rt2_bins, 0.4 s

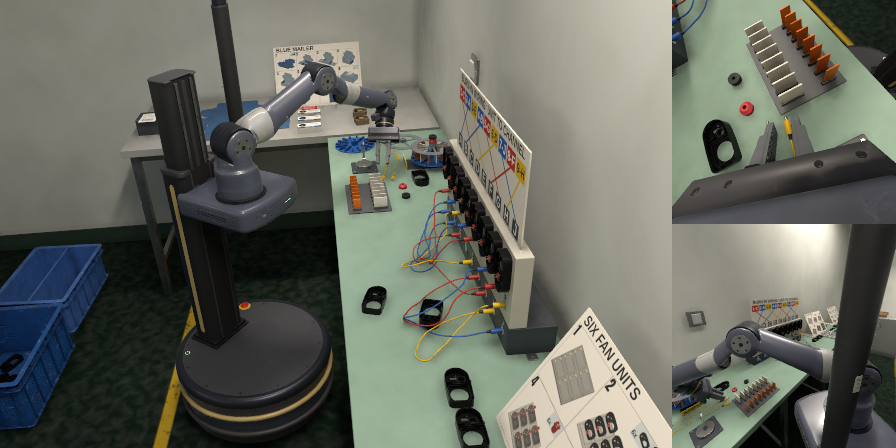R 302 491 70, 25 -58 -77, -92 -40 0, 23. Base. Camera 1310 -1245 956, -50 71 -49, 83 55 -6

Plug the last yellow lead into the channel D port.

0 128 129 125 128 127 126 202 128 128 128
